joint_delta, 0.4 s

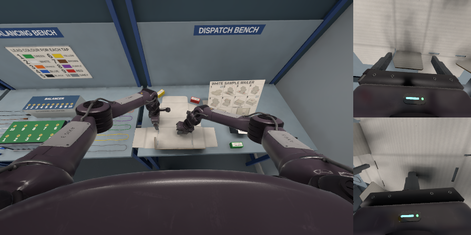R joints 51 22 -90 61 -45 -2 120, 476 -30 15, 0 42 -91, 0 -91 -42, 0. L joints 64 10 -100 41 -59 -7 30, 561 122 40, 4 0 -100, -100 2 -4, 108. Torso joints 946. Base. Camera 122 -2 792, 53 -2 -85, -3 -100 0

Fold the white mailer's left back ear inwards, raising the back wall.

R495492495483506500494500 L516555522613453472547500 B500500500
